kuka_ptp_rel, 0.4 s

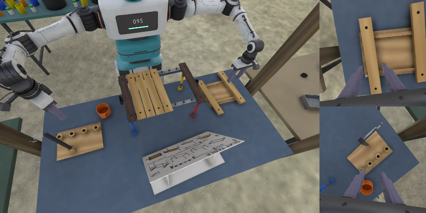R joints 89 64 -71 85 88 -109 68, 474 -433 253, -1 0 -100, -74 -68 1, 46. L joints 77 90 -88 89 90 -78 5, 364 573 88, 0 0 -100, 9 -100 0, 56. Torso joints 388. Base. Camera 880 -90 854, -48 15 -86, 25 97 3

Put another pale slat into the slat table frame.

L: PTP_REL {A1 -2.07, A2 -0.98, A3 -1.28, A4 -1.57, A5 0.18, A6 3.34, A7 -0.63}
